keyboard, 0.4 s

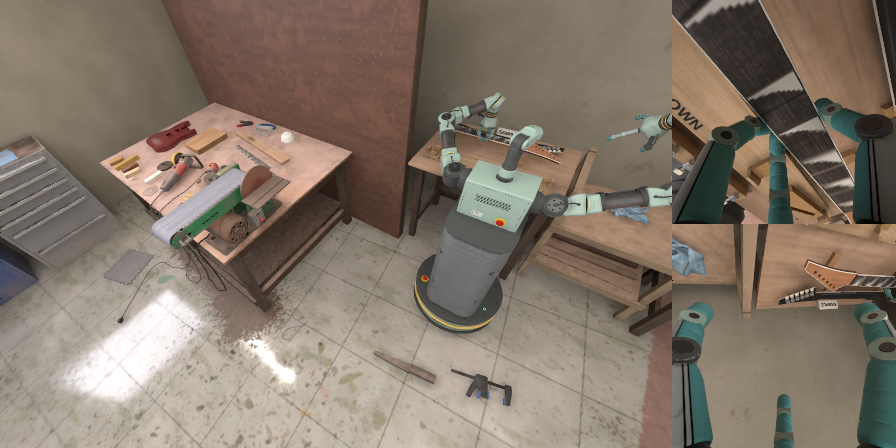R 1211 802 1108, 4 75 66, -56 -53 64, 142, tips 0 -82 147, 71 41 147, -71 41 147. L 810 1040 1550, 6 99 8, 62 -10 78, 37, tips 0 42 149, 9 -16 148, -11 -15 148. Base. Camera 2022, -8 75 66, 99 11 0

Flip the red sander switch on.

L> a12 r88 s25 i9 q1 l7 x14
